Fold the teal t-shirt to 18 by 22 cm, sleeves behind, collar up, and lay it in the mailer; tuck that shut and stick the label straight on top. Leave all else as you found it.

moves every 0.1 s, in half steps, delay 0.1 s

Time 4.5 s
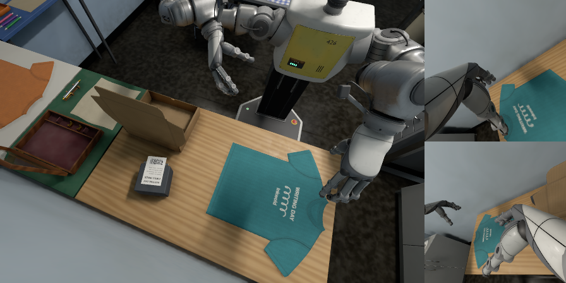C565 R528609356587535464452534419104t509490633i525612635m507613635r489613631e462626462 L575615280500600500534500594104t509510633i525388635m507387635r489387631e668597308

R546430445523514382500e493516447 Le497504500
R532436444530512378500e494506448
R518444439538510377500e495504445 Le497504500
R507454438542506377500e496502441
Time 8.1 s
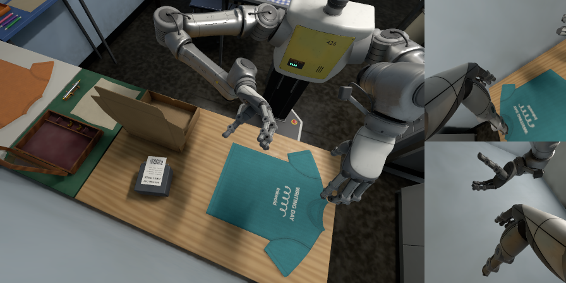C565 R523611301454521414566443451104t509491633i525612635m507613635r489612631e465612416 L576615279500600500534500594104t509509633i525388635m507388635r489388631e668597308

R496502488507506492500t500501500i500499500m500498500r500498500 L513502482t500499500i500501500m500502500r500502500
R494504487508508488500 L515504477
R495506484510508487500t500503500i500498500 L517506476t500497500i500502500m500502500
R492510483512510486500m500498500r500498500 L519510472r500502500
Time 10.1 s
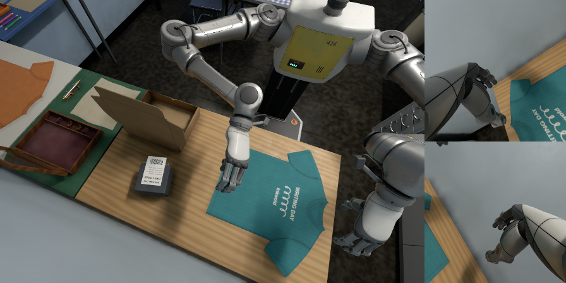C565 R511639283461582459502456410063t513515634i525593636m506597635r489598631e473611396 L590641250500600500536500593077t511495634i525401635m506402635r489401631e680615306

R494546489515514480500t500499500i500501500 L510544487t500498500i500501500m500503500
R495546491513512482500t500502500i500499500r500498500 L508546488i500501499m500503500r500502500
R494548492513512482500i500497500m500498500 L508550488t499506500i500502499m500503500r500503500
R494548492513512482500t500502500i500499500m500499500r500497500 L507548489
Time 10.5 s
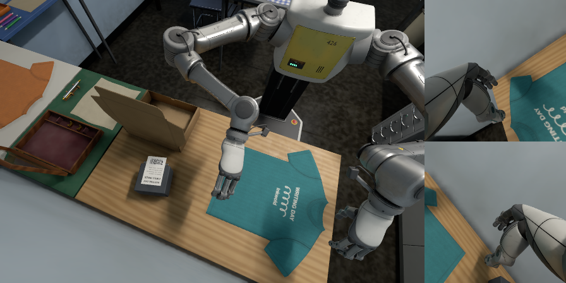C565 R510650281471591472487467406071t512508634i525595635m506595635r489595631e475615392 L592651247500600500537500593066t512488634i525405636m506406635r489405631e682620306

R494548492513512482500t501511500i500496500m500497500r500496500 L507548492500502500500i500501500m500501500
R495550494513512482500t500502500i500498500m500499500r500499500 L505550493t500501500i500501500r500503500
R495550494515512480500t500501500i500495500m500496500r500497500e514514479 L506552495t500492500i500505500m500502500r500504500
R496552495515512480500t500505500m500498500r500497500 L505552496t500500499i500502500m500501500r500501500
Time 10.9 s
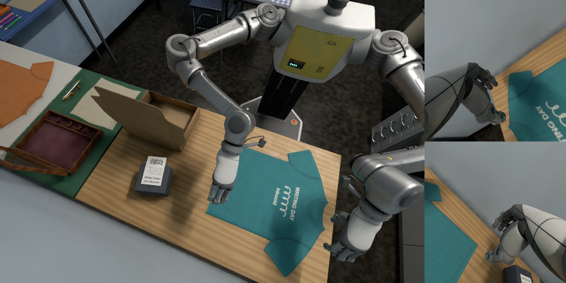C565 R509661279482597484475480405061t513515634i525591635m506593635r489592631e476619388 L593662244500600500538500593065t512490634i525408635m506408635r489408631e683626306

R497552497513512482500t501516499i500492500m500496500r500496500 L503552497t500498500i500503500m500505500r500503500
R496550498513512484500t500500501i500498500m500498500r500498500 L502548499t500495500i500504500m500502500e500524503
R496548498512510486500t499495500m500497500r500498500 L501546502t501481498i500511499m500505499
R498544501507506489500 L501544502t500499500i500501500m500502500
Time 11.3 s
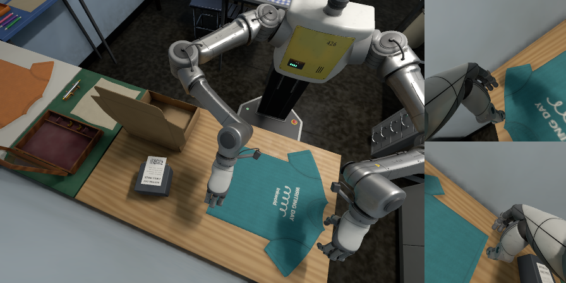C565 R509674279495600496464495407048t514523634i525585635m506589635r489588631e478623385 L594674243500600500538500593057t513486634i525413635m506412635r489412631e684633307

R501544502503504495500 L501544502i500497500m500501500
R501542502t500499500 L501542502
R501540502 L501540502
R500534503 L500536503
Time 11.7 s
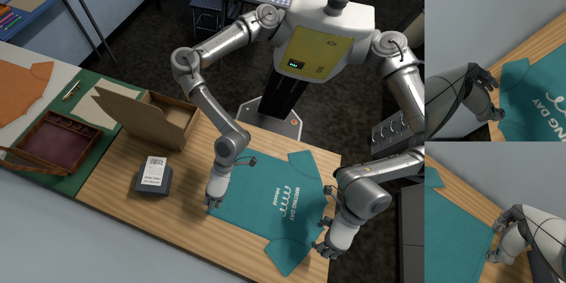C565 R509685279501600500461500408056t513515634i525587635m506587635r489587631e480629384 L594685243500600500538500593054t513484634i525414635m506413635r489412631e684639308

R501528502e505514496 L500528503t500501500
R501520502 L501520502
R501512502 L501512502
R500506503 L501506502
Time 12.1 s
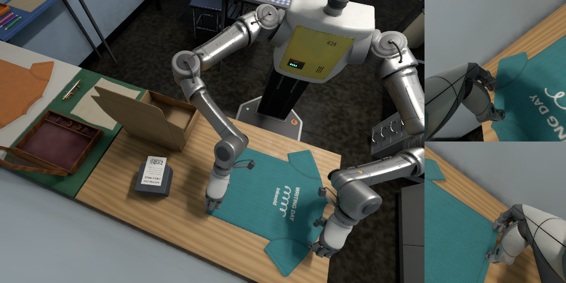C565 R509691279501600500461500408056t513515634i525587635m506587635r489587631e480631384 L594691243500600500538500593055t513485634i525414635m506413635r489412631e683642308

hold
R501498502
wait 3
L501496504
R500496503
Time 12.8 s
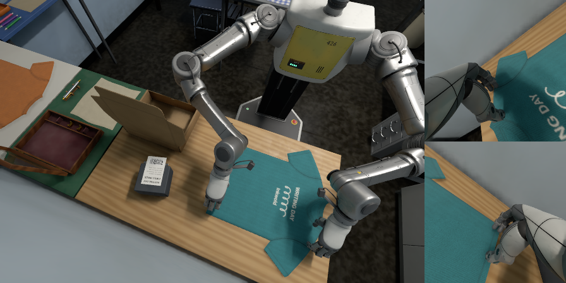C565 R508691279500600500461500408056t513515634i525587635m506587635r489587631e480632384 L594691243500600500538500593055t513485634i525414635m506413635r489412631e684642308

L503496503
hold
hold
hold
R501502502 L500502503
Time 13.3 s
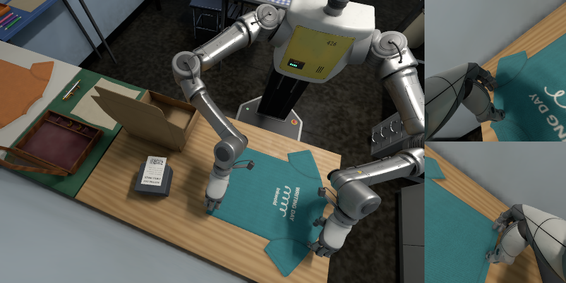C565 R508691279500600500461500408056t513515634i525587635m506587635r489587631e480632384 L594691243500600500538500593055t513485634i525414635m506413635r489412631e684642308

R501510502498500501500 L500510503498502501500
R500516503 L501516502
R500518503498498501500 L501520502
R501518502 L498520501497500500500
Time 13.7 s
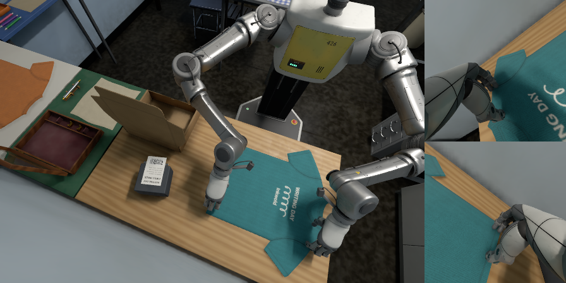C565 R508694279500600499461499408056t513515634i525587635m506587635r489587631e480633384 L594694243499600499539501592055t513485634i525414635m506413635r489412631e684644309

R501510502498500501500 L498518501
R500502503 L500514503
R500498503498500501500 L503512503
hold
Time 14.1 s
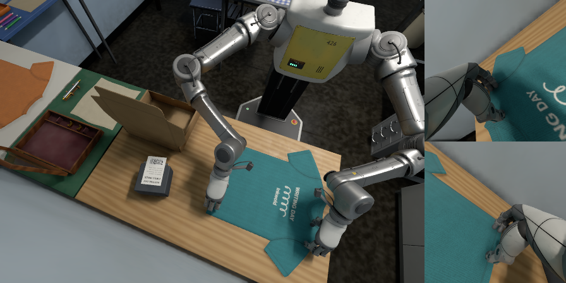C565 R508696279499600498462498408056t513515634i525587635m506587635r489587631e480635384 L594697243500600498539502592055t513485634i525414635m506413635r489412631e684646309

R500502500 L501510502
R500504500
R500504500 L501510502498500501500
L501508502
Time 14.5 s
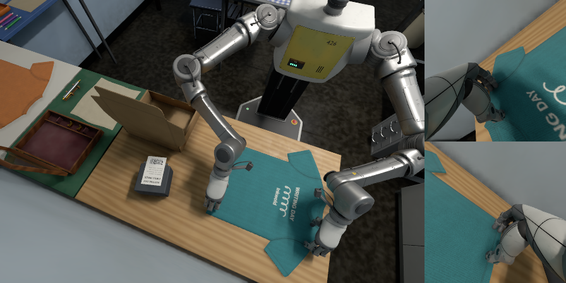C565 R508697279499600498462498408056t513515634i525587635m506587635r489587631e480635384 L593697243500600498539502592055t513485634i525414635m506413635r489412631e683646309

R501504502 Li501499501
hold
R501504502
hold
R500506500
Rt500501500r500497500 Lt500499500i500501499r500503500
R501506502t501513499i500493500m500497500r500494500 Lt501488499i499507499m500503500r500507500
Rt502525496i499487498m500493499 Lt502476496i499514498m500506499
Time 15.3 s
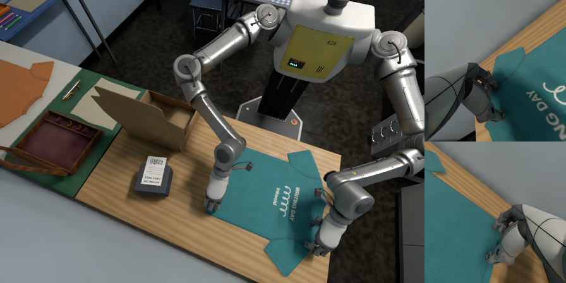C565 R508697279499600498462498408056t513515634i525587635m506587635r489586631e480636384 L594697243499600498539502592055t513485634i525414636m506413635r489413631e684646309

Rt503533492i499482497m500490498 Lt503468493i499517497m500509498
R500506500t502526493i499484497m500489498r500495500 Lt502472492i499517497m500511498r500505500
Rt499508499i500492499m500493500r500492500 Lt500489498i499509499m500508500r500507500
R501504504t497495503i500498501m500496501r500491500 Lt498503503i500503501r500509500
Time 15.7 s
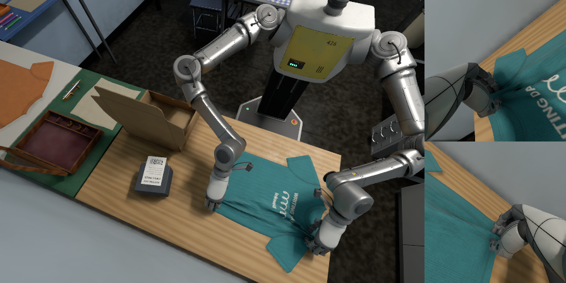C565 R508697278499600498462498408008t519547627i524567633m506575633r489579631e480636384 L593697243499600498539502592008t519453627i524433633m506425633r489422631e684647309

Rt497491504i500501501m500498501r500492500 L501506504t497508504i500500501m500502501r500508500
Rt498492503i500502501r500494500 Lt497508503m500502501r500507500
R500508503t498494502m500499501 L503508503t498506502i501499501
Rt498494502i501502501r500498500 L503510503t498506502i501498501r500503500
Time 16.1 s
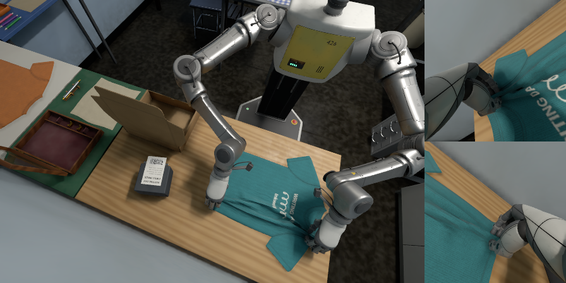C565 R508697279499600498462497408014t517540631i524568634m506572634r489570631e480636384 L593697243499600497539503592012t517460631i524433633m506429634r489431631e684647309

Lt498506502m500500501
Rt498493502i501503501m500501501r499500500 Lt498507502i500497501m500499501r499500500
Rt498489502i500507501m500504501r500506500 Lt498511502i500493501m500495501r500494500
Rt497485502i500511501m500508501r500511500 Lt497516502i501488501m500491501r500488500
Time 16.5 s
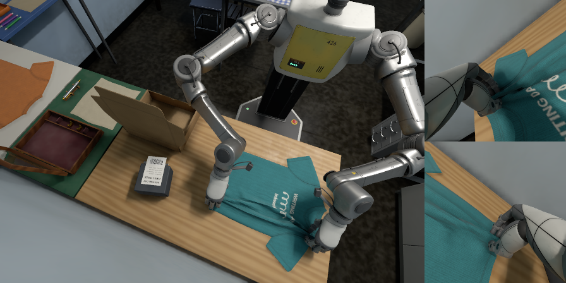C565 R508697279499600498462497408017t517537632i525569634m506572634r489568631e480636384 L593697243499600497539503592015t517462632i524433634m506429634r489433631e684647309

Rt497485502i500510501m500509501r500512500 Lt497516502i501488501m500491501r500488500
R501508502t497485502i500508501m500508501 L501510502t497516502i500490501m500492501r500491500
Rt498486501i500505500 Lt497515502i500493501r500496500
Rt498487501i500504500m501503500 Lt498514501m500496500
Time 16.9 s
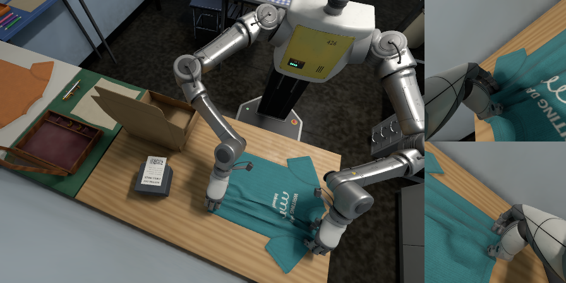C565 R508697278499600498462498408040t514525634i525581635m506581635r489581631e480636384 L593697243499600498539503592039t515474634i525419635m506419635r489419631e683646309

Rt498488501 Lt498513501
R500508503t499497501i500501500m500501500r500498500 L503510503t499503501i500500499m500499500r500501500
Rt501512498i500493499m500496499r500495500 Lt501488499i500506499m500504500r500505500
R500506503t503528493i499484497m499491498r500496500 L503508503t502473494i499515498m500508499
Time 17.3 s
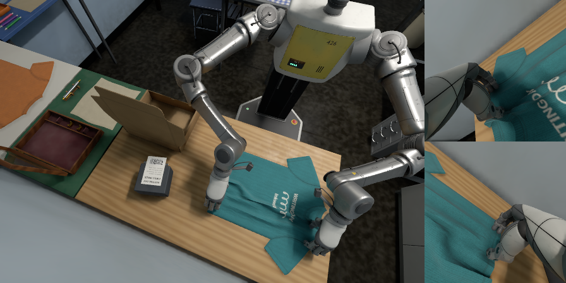C565 R508697278499600498462498408045t514522634i525583635m507582635r489580631e480636384 L593697243499600498539502592044t514478634i525418635m506417635r489419631e683646309

R500506503t505541485i498477495m499487497 Lt504460486i498522495m500512497
Rt504535485i498480494m500488497r500497500 Lt504465485i498521494m500512497r500503500
R500502503t500514495i499489497m500492499r500494500 L503504503t500485494i499511497r500505500
Rt498503501i500493499m500497501r500493500 L503504503t499496499i500506499m500503500r500506500
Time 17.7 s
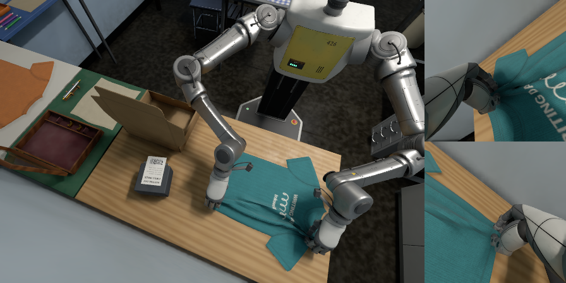C565 R508697278499600498462498408000t520553626i523567632m506568632r489575631e480636384 L593697243499600498539502592002t519449627i524432633m506430632r489425631e684647309

Rt497497503i500495500r500494500 L503506503t498502502i500504500m500501501r500505500
R501504502t497492504i500497500m500500501r500495500 Lt497506503i500502500m500500501r500504500
R501506502t497492504i500499500m500500501r500495500 L501508502t498508504i500500501r500503500
Rt498492503i501501500 L501510502t498507503m500499501r500503500
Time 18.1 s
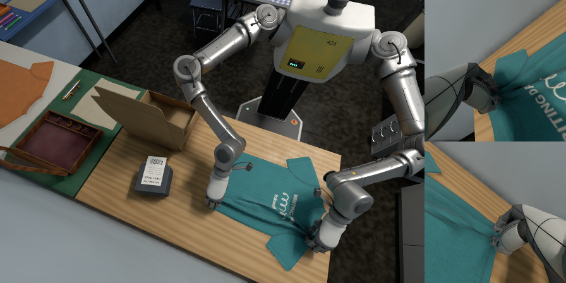C565 R508697278499600498462497408003t518547630i524565633m506567633r489567631e480636384 L593697243499600497539503592005t518454630i524433634m506431633r489431631e684647309

Rt498494502i501502501m500501501 Lt498506502i501498501
Rt498494502i501502501m500502501r500501500 Lt498506502i501497501r499500500
Rt498490502i500505501m500504501r500505500 L503510503t498510502i501495501m500497501r500496500
R501508502t497486502i500508501m500507501r500509500 Lt497514502i500493501m500495501r500493500
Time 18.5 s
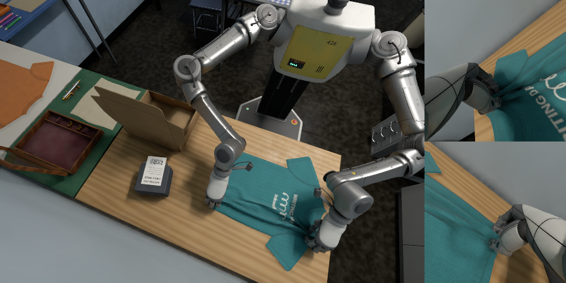C565 R508697279499600498462497408010t517541632i524567634m506568634r489567631e480636384 L593697243499600497539503592010t517458632i524432634m506430634r488432631e684647309

Rt497486502i500508501m500507501r500509500 Lt497515502i500493501r500493500
Rt498486502i501507501m501506501 Lt497515502i500494501m500496501r500495500
R500508503t498487502i501505501m501504501r500502500 L501510502t498514502i501495501m500497501
R500508503t498490502i501501501m501501501r500498500 Lt498511502i501498501m500500501r500501500
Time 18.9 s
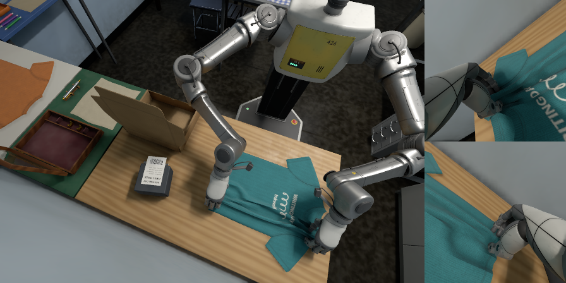C565 R508697278499600498462497408026t516532633i525574635m507574635r489575631e480636384 L593697243499600497539503592024t516467633i524427635m506426635r489425631e684647309

R500508503t500502500i500499500m500499500r500497500 L503510503t499499501i500501500m500501500r500504500
Rt501516496i499492498m499496499r500496500 Lt501485497i499508498m500504499r500505500
R500508503t503527492i498486496m499493498 L503510503t502475492i498514496m500507497
Rt504535484i498481493m499490496r500498500 L501508502t504465484i498519493m500510496r500502500
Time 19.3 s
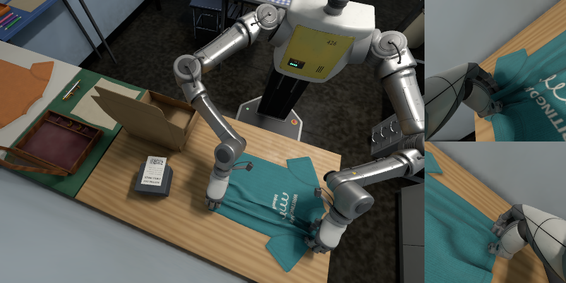C565 R508697279499600498462498408009t518544630i524567633m506571634r489571631e480636384 L593697243499600498539502592009t518457630i524433633m506430634r489430631e684647309

Rt502526487i498484494m500491497r500497500 Lt502477489i499514495m500508498r500502500
Rt500515493i499489497m500495499r500497500 L503504503t500487495i499509498m500504500r500503500
Rt499508498i499493499m500499501r500497500 L501506504t499493498i500507499r500503500
R501506502t499502500i500495500m500500501r500497500 Lt499498500i500505499m500501500r500503500
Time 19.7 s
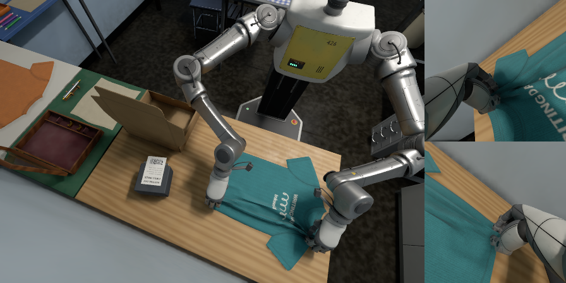C565 R508697279499600498462498408000t519550629i524566633m506565632r489568631e480636384 L593697243499600497539503592000t519451629i524435633m506434633r489432631e684647309

Rt498499501i500497500m500500501r500497500 L501508502t498501502i500503500m500501501r500503500
Rt498496502i500498500r500497500 Lt498504502i500501500m500500501
Rt498495502i500500501m500500501 Lt498505502i500500501r500502500
Rt498495502m500501501 Lt498504502m500499501r500501500
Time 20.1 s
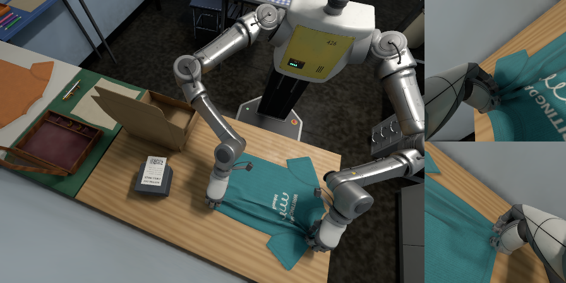C565 R508697278499600497462497408003t518546631i524565634m506565634r489564631e480636384 L593697243499600497539503592004t518455631i524436634m506435634r489436631e684647309

Rt498493502i501502501m500502501r500502500 L500510503t498507502i500498501m500498501r500498500
Rt498491502i501502501m500501501 Lt498510502i501498501m500499501r500497500
Rt498491502r500503500 Lt498511502i501497501m500499501r500497500
Rt499494502i500500501m500499501r500499500 L503512503t499506502i501499501m500501501r500501500
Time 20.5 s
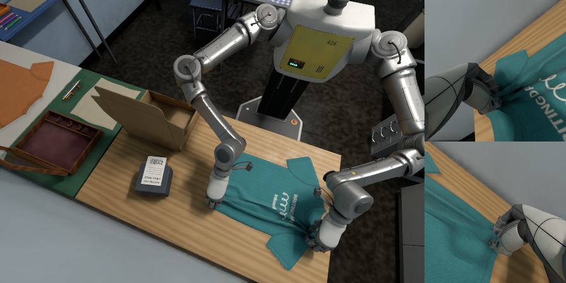C565 R508697278499600497462497408009t517540633i524565634m506566634r489566631e480636384 L593697243499600497539503592009t517460632i525435634m506434634r489433631e684647309

R500508503t500501500m500501500r500496500 Lt499499500m500500501r500504500
Rt501514496i499493498m500497499 L503512503t501485495i499508497m500504498
Rt502525490i498487495m500494498r500497500 Lt503472488i498516494m500508497r500503500
Rt504533482i498481491m500490496 L501510502t504466481i497520491m499510495
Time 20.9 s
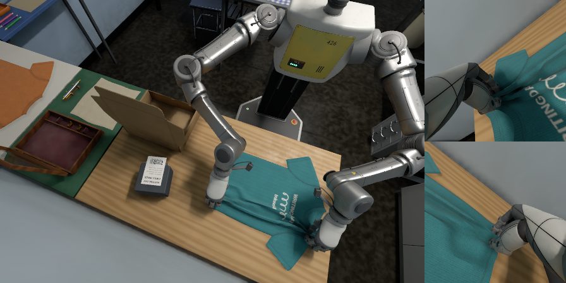C565 R508697278499600498462497408000t518546631i524562634m506563634r489563631e480636384 L593697243499600497539503592000t518454631i525438634m507437634r489437631e684647309

Rt503530483i498481491m500491496r500498500 Lt504468481i497520491m499510496
Rt504533480i497478490m500490496 Lt504467481i497521491m499510496r500501500
R501506502t504533480r500498500 Lt504467480i497522490m500510496r500502500
Rt504534480i496478490m499490496 Lt504467480i495522490m500511495
R501508502t504534479i496477489m499489495r500498500 L501510504t504467480i494523490m500512495r500502500
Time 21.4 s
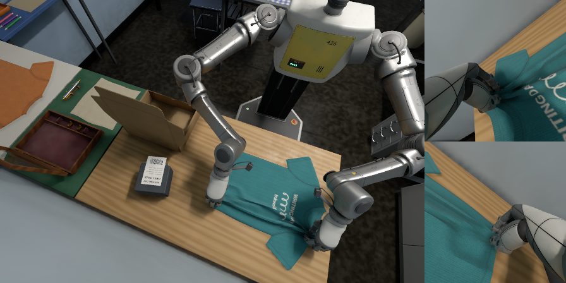C565 R508697279499600498462497408000t518548631i525562634m507561634r489560631e480636384 L593697243499600497539503592000t518452631i527438634m506438634r489439631e684647309

Rt504534479i497476489 Lt504467480
Rt504534479i497475489 Lt504466479
Rt504534479r500499500 Lt504466479i496524489r500501500
Rt504534479 Lt504466479m500511495
Rt504534479i496475488m499489495 Lt504466479i496525489r500501500
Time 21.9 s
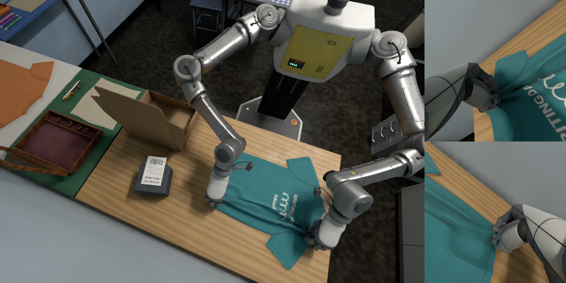C565 R508697279499600497462497408000t519549631i525562635m506561634r489558631e480636384 L593697243498600497539503592000t518452631i525437635m507439634r489441631e684647309

Rt504535478r500499500 Lt504466479m499512495
Rt504535478 Lt504465479r500501500
Rt504535478 Lt505465478
Rt504535478m501489495 Lt505464478i496525488m500512494r500501500
Rt504535478 Lt505464478
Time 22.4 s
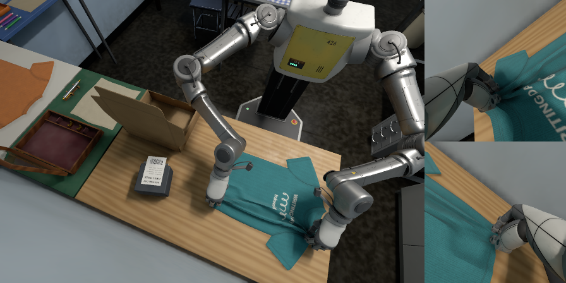C565 R508697279499600497462497408000t519549631i525562635m505560634r489557631e480636384 L593697243498600497539503592000t518452631i525438635m506440634r489442632e684647309

Rt504535478 Lt505464478
Rt505535478 L504510499t505464478i496526488
R501506502t505535478 L504508499t505464478r500501500
R500502500t505535478 L503506500t505464478
R500498500t505535478 L503502500t505464478m499513494
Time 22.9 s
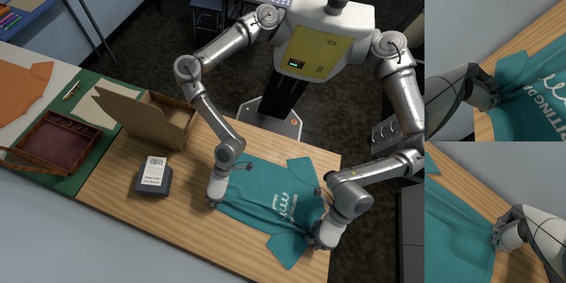C565 R508697279499600498462497408000t519549631i525562635m507560634r489557631e480636384 L593697243499600497539503592000t518452632i525438635m507440634r489443632e684647309

R500494500500500500500t505535478 L503496500t505463478
R500488500t505535478 L503490500t505463478
R498480501t505535478i496474488 L502484499t505463477
R498476501t505535478 L502478499t505463477i495527487r500501500
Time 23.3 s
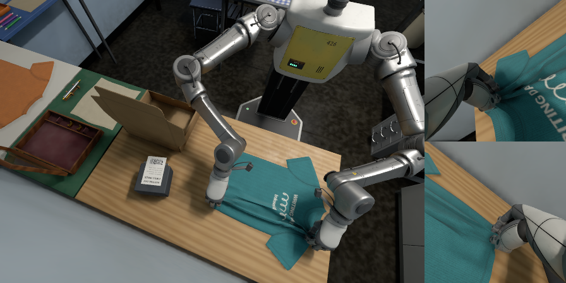C565 R508696278499600498462498408000t519549631i525563635m507560634r489557631e480635384 L593696243499600498539502592000t518451632i525437635m507439635r489444632e684646309

R500476500t505535478i496474488 L502476499t505463477m499514493
R500474497t505535478r500499500 L500474497t505463477
R500472497t505535478 L499472496t505463477
R497470497498500501500t505535478i496473487 L499470496497500500500t505463477
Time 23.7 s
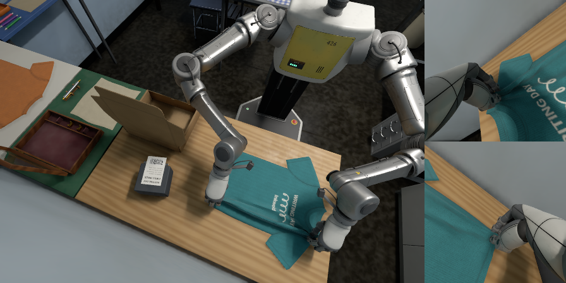C565 R508691278499600498462497408000t519550631i525563635m507560634r489557631e480633384 L593692242499600498539502592000t518451632i525437636m507439635r489445632e684644309

R499468496t505535478 L499468496t505463477
R498466494497500500500t505535478m499488494 L498464494t505463477
R497464493496500501500t505535478 L498464491498500501500t505463477
R495462491t505535478 L497464490497500503500t505463477
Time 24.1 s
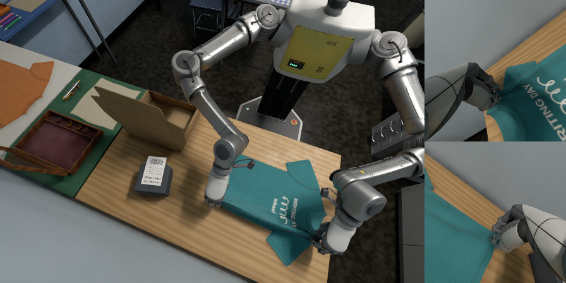C565 R507685276499600496462496408000t519550631i525563635m507560634r489556631e480630384 L593685240499600497539503592000t518451632i526437636m507439635r489445632e683641308

R497460490497500503500t505535478e507478489 L496460488496498501500t505463477
R496460488t505535478 L496458488496498501500t505463477
R493460488497500503500t505535478 L496460488t505463477
R494460487t505535478 L494462487497500503500t505463477
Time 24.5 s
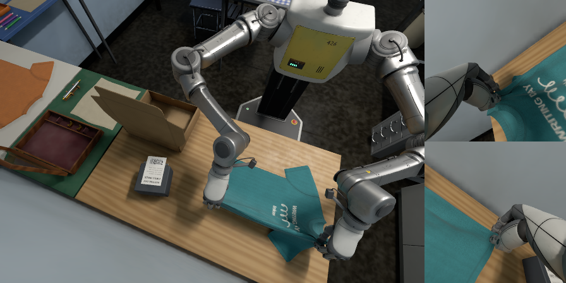C565 R506677273497600494462494408000t519550631i525563635m506560634r489556631e480626383 L592677237498600494538506592000t518451632i526437636m507439635r489445632e681637307

R493460485496500501500t505535478 L493460485t505463477e483476495
R493460485t505535478 L493460485496502501500t505463477
R493460485t505535478 L493458485t505463477
R495460484497500503500t505535478 L495460484497500503500t505463477
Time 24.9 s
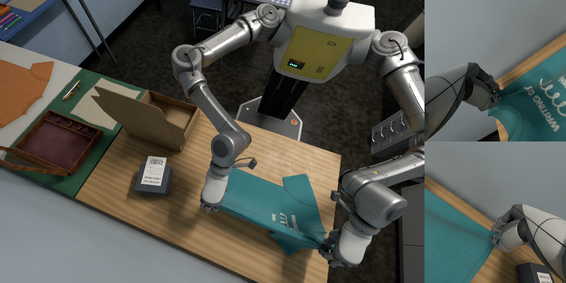C565 R504667269497600492462491408000t519550631i525563635m506560634r489556631e482621381 L590668233497600492539509592000t518451632i526437636m507439635r489445632e678631306

R495460484t505535478 L493460482t505463477
R495460484496500501500t505535478 L493462482496500501500t505463477
R492460483496502501500t505535478e513482487 L493460485t505463477
R492460483t505535478 L493460485496500501500t505463477
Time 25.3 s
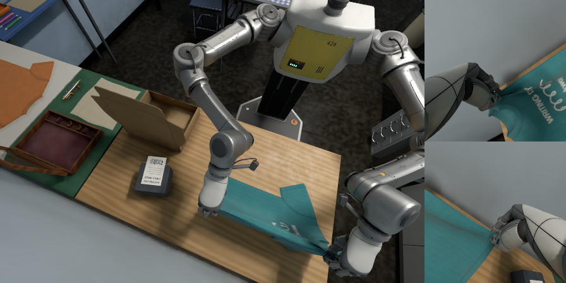C565 R503660266496599490462489408000t519550631i525563635m506560634r489556631e483619379 L588660229496599490538511592000t518451632i526437636m507439635r489445632e675628305

R492458483497500503500t505535478 L495460484t505463477
R495460484496500501500t505535478 L495462484496500501500t505463477
R495460484496500501500t505535478 L493462485t505463477
R493462485497500503500t505535478 L493460485497500503500t505463477
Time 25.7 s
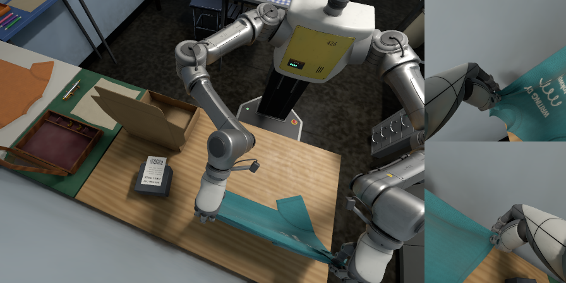C565 R501652261495599488462487409000t519550631i525563635m506560634r489556631e486615377 L587652225496599488538513591000t518451632i526437636m507439635r489445632e671624305

R494460487497500503500t505535478 L493460485497498503500t505463477
R494460487496500501500t505535478 L494458487496500501500t505463477
R494458487496500501500t505535478 L494458487496500501500t505463477
R494458487497500503500t505535478 L494460487496500501500t505463477
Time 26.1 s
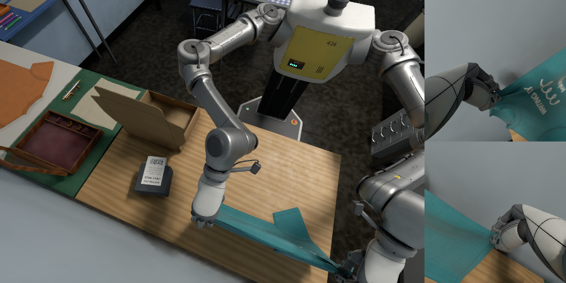C565 R499644258494599486462485409000t519550631i525563635m506560634r489556631e488611374 L585644222495599486538515591000t518451632i526437636m507439635r489445632e667620305

R496460488497500503500t505535478 L496460488496500501500t505463477
R496460488496500501500t505535478e519482485 L496460488496500501500t505463477i495528487
R496458488494500502500t505535478 L496458488497500503500t505463477
R494458489t505535478 L497458490497500503500t505463477
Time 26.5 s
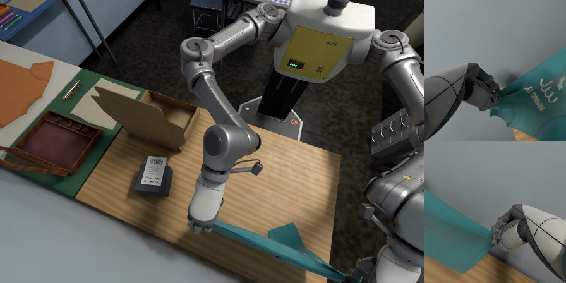C565 R498635254493598484462482409000t519550631i525563635m506560634r489556631e491608372 L584636218494598483538518591000t518451632i525437636m507439635r489445632e662615305

R495460491497500503500t505535478 L497458490496500501500t505463476
R497462490497500503500t505535478 L495462491496500501500t505462476
R497462490496500501500t505535478 L495464491496500501500t505462476
R497464493496500501500t505535478 L497466493496500501500t505463476e472478507
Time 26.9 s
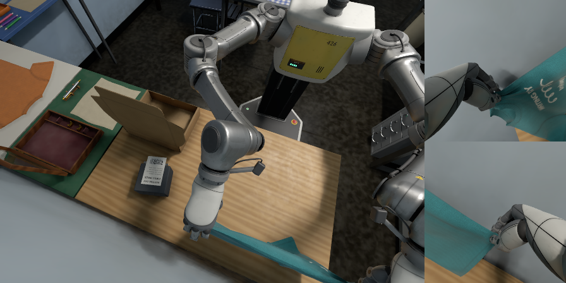C565 R496626251492598481463479410000t519550631i525563635m506560634r489556631e495603370 L582626215493598481538520590000t518451632i525437636m507440635r489445632e656610307

R498468494t505535478 L498466494497500503500t505462476r500501500
R499470496497500503500t505535478 L498468494497498503500t505462476
R499472496t505535478 L499472496t505462476
R496476495t505535478 L497478497497500500500t505462476
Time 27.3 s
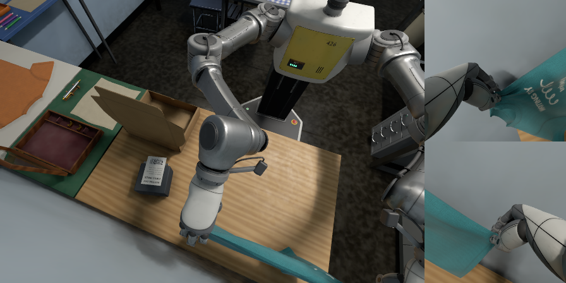C565 R495620249491597479463477410000t519550631i525563635m506560634r489556631e498601368 L581620212491597479537523590000t518451632i525437636m507440635r489445632e653605308

R499478496497500500500t505535478 L499478496t505462476
R500480497496500501500t505535478 L500480497496500501500t505462476
R499482498t505535478 L500482500t505462476
R500484500t505535478 L501486502t505462476
